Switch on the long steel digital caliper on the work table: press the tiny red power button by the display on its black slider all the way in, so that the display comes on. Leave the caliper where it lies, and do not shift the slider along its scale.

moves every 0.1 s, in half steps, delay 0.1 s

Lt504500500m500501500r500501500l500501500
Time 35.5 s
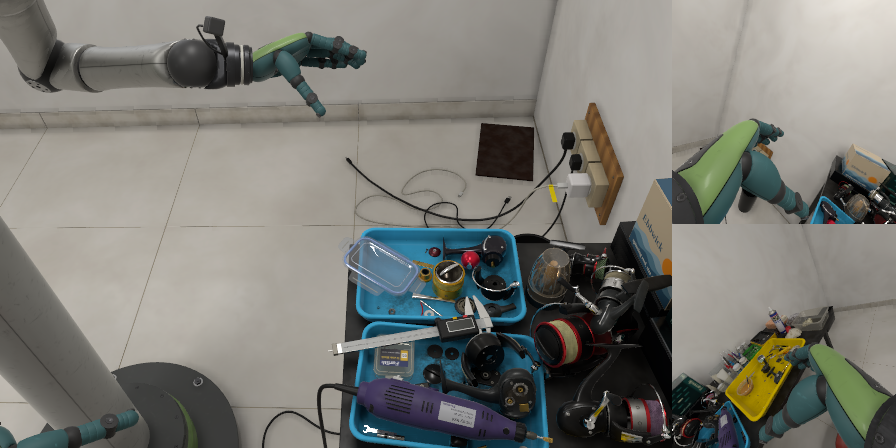C547 R445639299586543526528503404096t515488623i521606624m504606625r487607622l472604602e316645302 L493633445581543460447525419096t515512623i521394624m504394625r487393622l472396602e364638478

Lt518491501m500514501r500509502l500509505
Lt517482502m500515501r499515503l497513506
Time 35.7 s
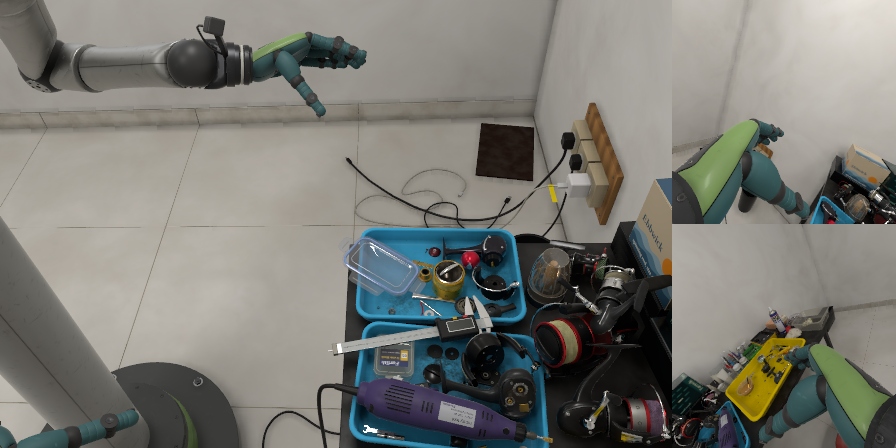C547 R445639299586543526528503404096t515488623i521606624m504606625r487607622l472604602e316645302 L493633445581543460447525419096t521510624i521394624m504397626r487395622l472398603e364638478

Lt514467503m499513502r496515502l496513506
Lt508466500m499515499r496515501l497513505
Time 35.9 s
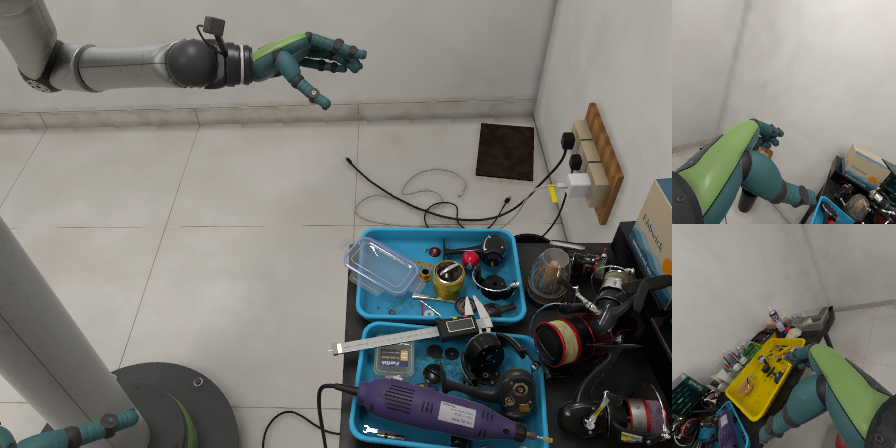C547 R445639299586543526528503404096t515488623i521606624m504606625r487607622l472604602e316645302 L493633445581543460447525419079t532495626i521394624m504408627r486407624l470410609e364638478

Lt505463495m500515499r498515500l498514503
Lt505464490m501515498r501515499l499514503
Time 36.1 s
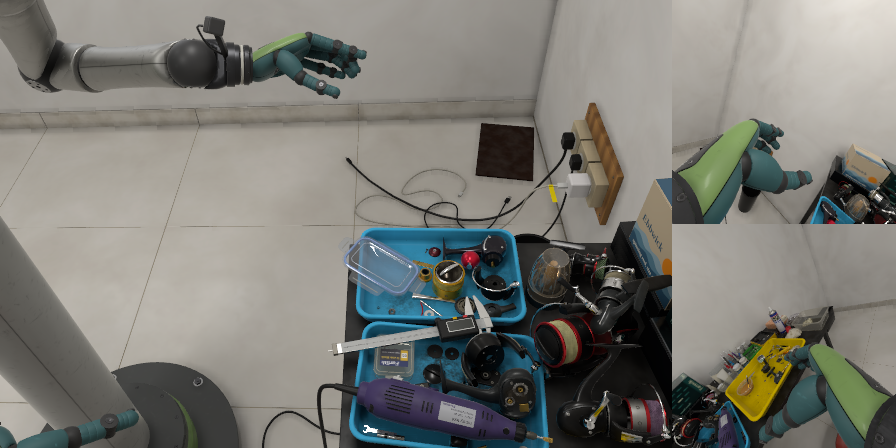C547 R445639299586543526528503404096t515488623i521606624m504606625r487607622l472604602e316645302 L493633445581543460447525419051t536472625i521394624m503418626r484415624l468417611e364638478

Lt503466486m501514497r502514498l500514502
Lt501469481m501514496r502514498l503513500
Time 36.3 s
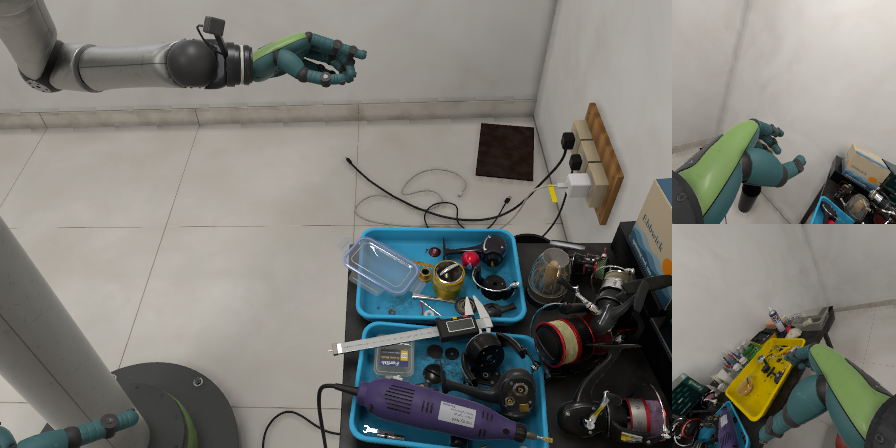C547 R445639299586543526528503404096t515488623i521606624m504606625r487607622l472604602e316645302 L493633445581543460447525419025t539450618i521394624m504426625r485425623l468426613e364638478

Lt499472478m501513495r502514497l504512500
Lt497478478m500513494r502514496l505512499
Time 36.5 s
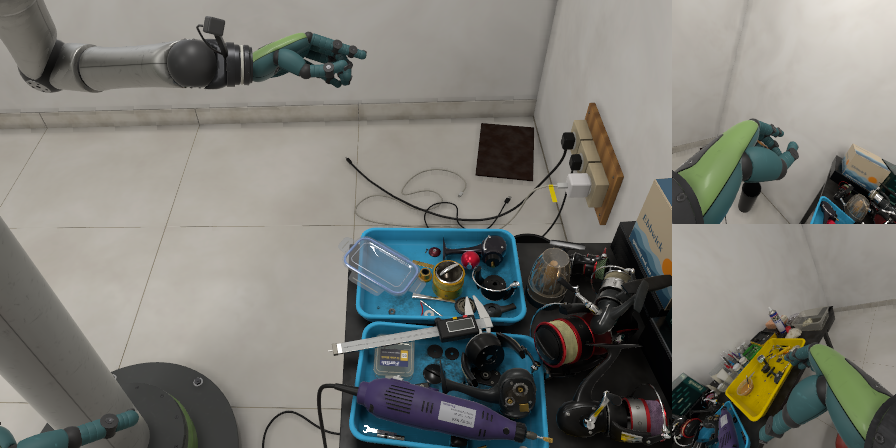C547 R445639299586543526528503404096t515488623i521606624m504606625r487607622l472604602e316645302 L493633445581543460447525419002t539432605i521394624m505435622r486434622l470435613e364638478

Lt497485482m500512494r502513495l505512498
Lm500512493r502513494l505512497
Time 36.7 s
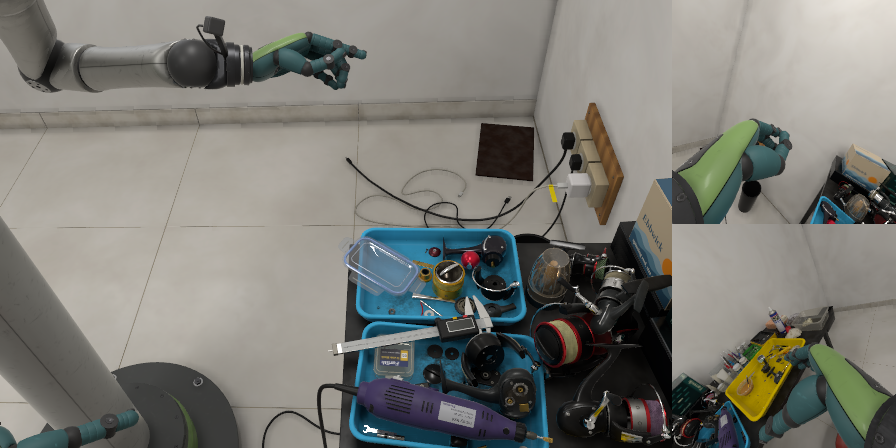C547 R445639299586543526528503404096t515488623i521606624m504606625r487607622l472604602e316645302 L493633445581543460447525419000t537420592i521394624m504443618r487442619l473442612e364638478

Lm501511493r501512494l504512497
L504504487504504501500m500511492r501512493l503512496
